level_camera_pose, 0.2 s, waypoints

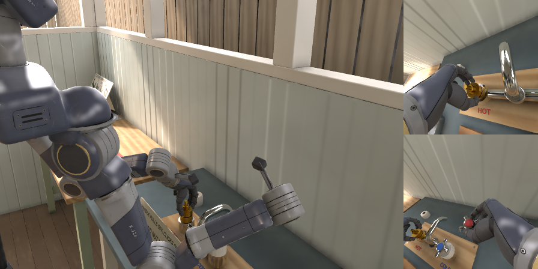R 159 520 824, -42 70 57, 80 0 59, 12, tips 16 28 124, 16 64 125, 6 45 62, -10 43 55, -22 42 51. L -52 645 1033, 0 100 0, -52 1 -86, 37, tips 15 -20 124, 24 -71 125, 6 -72 125, -10 -40 65, -21 -39 59. Base. Camera 740, 0 35 94, 100 0 0
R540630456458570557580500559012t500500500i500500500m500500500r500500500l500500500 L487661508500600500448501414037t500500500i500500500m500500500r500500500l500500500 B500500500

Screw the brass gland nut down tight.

R540630456458570557580500559000t505538482i506463480 L487661508500600500446500416020t502478495i498510498m500509497r500500497l501500497
